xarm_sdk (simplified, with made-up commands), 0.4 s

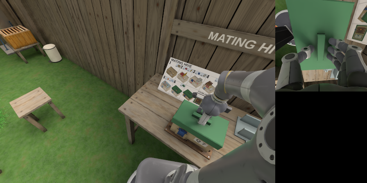R 403 -139 1006, 8 -4 -100, 87 -48 9, 44, tips 0 -35 175, 30 32 178, 0 32 178, -30 32 178. Base. Head 9 47. Camera 19 169 1567, 67 11 -73, 16 -99 0
arm.set_servo_cartesian([402.8, -139.4, 1005.6, 174.6, -0.1, 60.9])
arm.set_gripper_position(243)
arm.move_thumb(0.0, -34.6, 175.4)
arm.move_index(30.3, 32.1, 177.9)
arm.move_middle(0.0, 32.2, 177.8)
arm.move_ring(-30.3, 31.9, 177.9)
base.move(0.0, 0.0, 0.0)
head.move(9.0, 46.9)

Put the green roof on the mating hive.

arm.set_servo_cartesian([400.9, -138.7, 1050.4, 174.6, -0.1, 60.9])
arm.set_gripper_position(246)
arm.move_thumb(0.0, -35.2, 176.4)
arm.move_index(30.3, 32.4, 177.8)
arm.move_middle(0.0, 32.5, 177.7)
arm.move_ring(-30.3, 32.7, 177.7)
head.move(8.9, 46.8)
